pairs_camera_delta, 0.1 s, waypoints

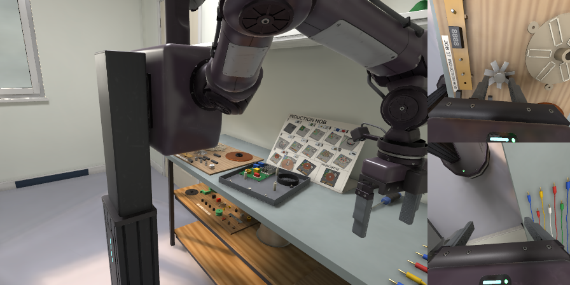R 309 144 447, -2 96 27, 94 -7 34, 110. L -79 18 1434, -2 96 27, 83 -14 55, 42. Base. Camera 466, 2 -96 -27

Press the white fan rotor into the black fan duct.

R: position x=+1 y=+1 z=+0 rotation rx=+0.7 ry=-0.2 rz=-0.1 | L: position x=+2 y=+0 z=+0 rotation rx=-0.1 ry=-0.3 rz=+0.1 grip=-1 | base forward=+0 left=+0 turn_left=+0.0
